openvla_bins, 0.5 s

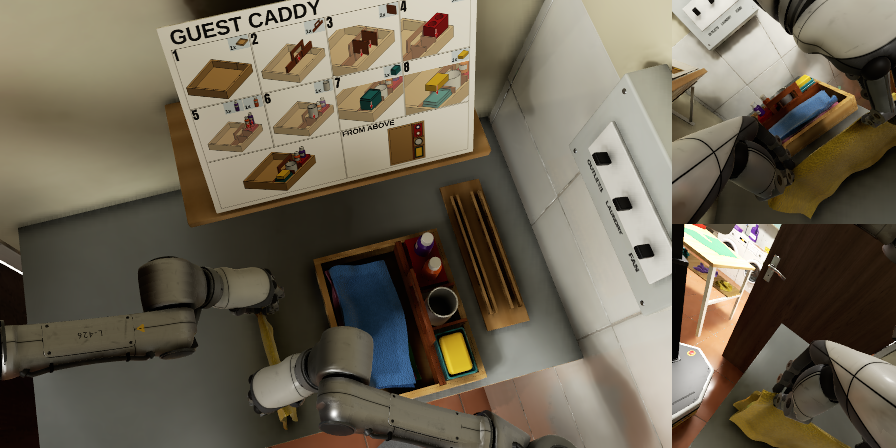R -97 299 1054, -5 34 94, -97 22 -13, 0, tips 18 46 133, 25 60 136, 7 59 135, -11 54 131. L -138 149 1108, 1 34 94, -97 24 -7, 0, tips 18 -46 132, 25 -61 135, 7 -62 135, -11 -56 131. Base. Camera 2083, 1 -34 -94

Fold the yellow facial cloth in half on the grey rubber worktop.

108 139 144 128 129 128 0 128 128 128 128 128 128 128 128 128 128 128 128 108 140 144 128 128 128 0 128 128 128 128 128 128 128 128 128 128 128 128 128 128 128
